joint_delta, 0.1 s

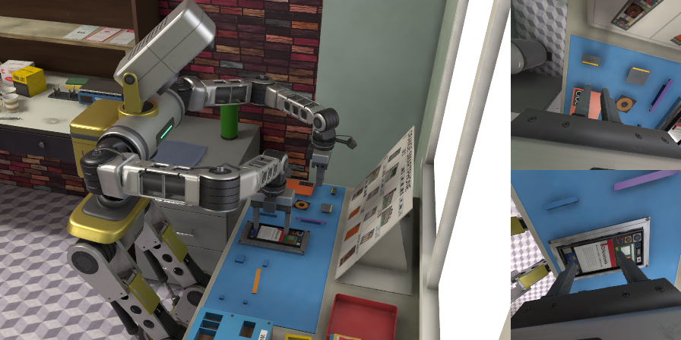R joints 96 11 -107 95 -85 74 -9, 403 12 43, 0 0 -100, 100 1 0, 74. L joints 77 48 -77 87 81 -92 39, 496 268 55, 0 0 -100, 1 -100 0, 19. Torso joints 351. Base. Camera 658 -1200 994, -21 82 -53, 97 26 2

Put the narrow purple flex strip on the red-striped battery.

R515550501541503505481460 L524470477508511498540500 T499 B500500500
